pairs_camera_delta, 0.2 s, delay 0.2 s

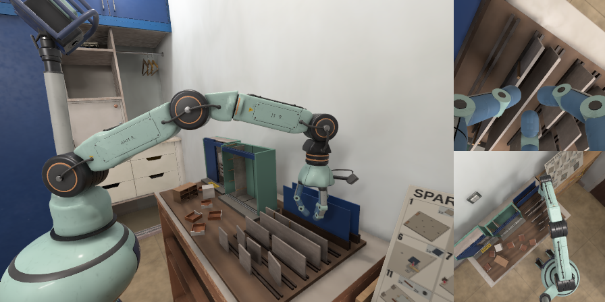R 255 181 608, 2 98 18, -83 11 -54, 19, tips 0 -18 146, 15 9 146, -15 9 146. Base. Camera 476, -8 -97 -21

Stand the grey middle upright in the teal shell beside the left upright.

position x=+9 y=+34 z=-6 rotation rx=-0.1 ry=+2.8 rz=+0.4 grip=-1 thumb thumb_x=+0 thumb_y=+0 thumb_z=+0 index index_x=+0 index_y=+0 index_z=+0 middle middle_x=+0 middle_y=+0 middle_z=+0 | base forward=+0 left=+0 turn_left=+0.0
